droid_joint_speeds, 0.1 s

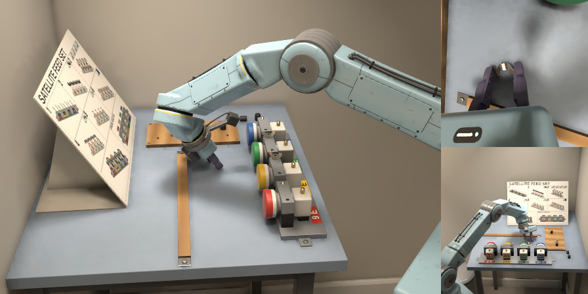R joints -12 66 1 59 -55 90 -70, 680 52 15, -19 -49 -85, -93 37 -1, 29. Torso joints 512. Base. Camera -3 929 692, 53 -69 -49, -80 -61 -1

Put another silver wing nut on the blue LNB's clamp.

[0.00, -0.08, -0.01, 0.02, -0.01, 0.06, -0.06, 0.70, 0.001, 0.000, 0.000, 0.00]
